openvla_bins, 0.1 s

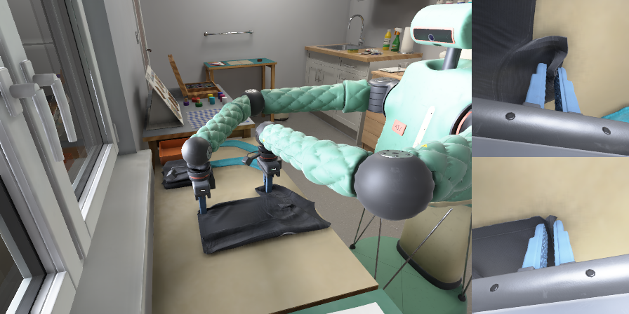R -108 170 931, 4 90 44, -23 -42 88, 10. L 116 111 1029, 4 89 45, -24 -43 87, 12. Base. Camera 577, -4 -89 -45

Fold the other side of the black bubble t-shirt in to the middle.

128 128 128 128 128 128 15 128 128 128 128 128 128 17 128 128 128
